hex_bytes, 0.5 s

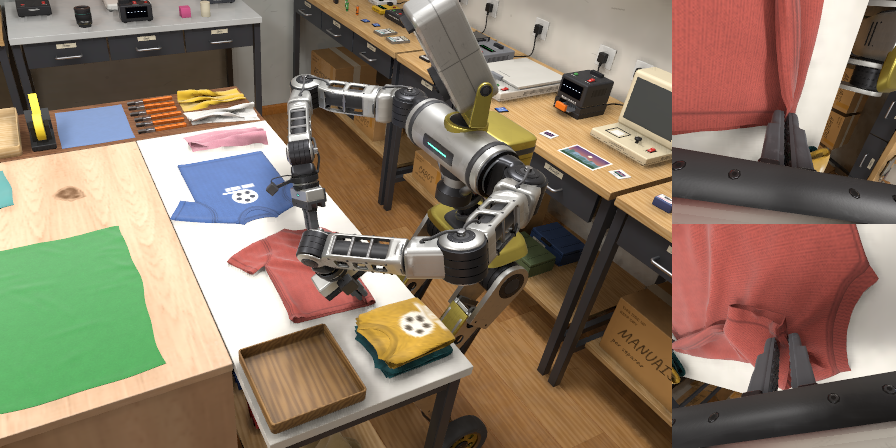R -11 883 1178, 19 90 -40, -39 44 81, 13. L 100 875 960, 50 81 30, 75 -58 32, 3. Base. Camera 1767, 3 58 81, 100 -5 0

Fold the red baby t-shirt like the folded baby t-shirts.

7FF833804800800800FFF800800800800800800F23800800800
